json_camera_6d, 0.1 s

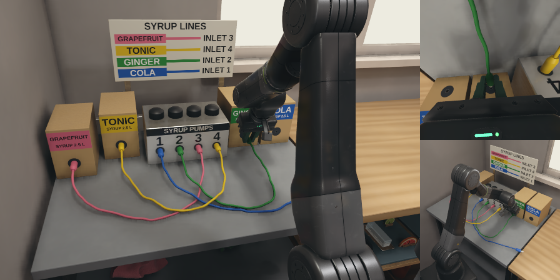R 128 -5 1041, -15 54 83, -97 8 -23, 17. Camera 575, 5 -86 -51
{"arm": {"position": [0.128, -0.005, 1.041], "rotation": [0.190, 0.840, -0.507, -0.970, 0.081, -0.230], "gripper": 0.017}}

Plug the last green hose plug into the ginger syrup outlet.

{"arm": {"position": [0.127, -0.008, 1.047], "rotation": [0.188, 0.845, -0.501, -0.970, 0.080, -0.230], "gripper": 0.000}}
